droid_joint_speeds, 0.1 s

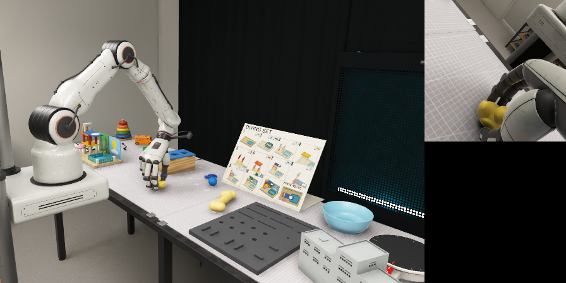R joints -14 46 95 -33 92 147, 501 70 23, -1 0 -100, -91 -40 1, 47, tips 22 33 177, 34 101 178, 9 101 178, -14 57 94, -30 55 85. Torso joints 518. Base. Camera -312 -1126 587, 67 70 -25, 73 -68 3

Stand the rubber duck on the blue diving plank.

[0.00, 0.00, 0.00, 0.00, 0.00, 0.00, 0.69, 0.000, 0.044, -0.007, -0.010, -0.037, 0.000, -0.010, -0.032, 0.003, 0.001, -0.002, -0.035, 0.010, -0.007, -0.033, 0.000, 0.000, 0.000, 0.00]
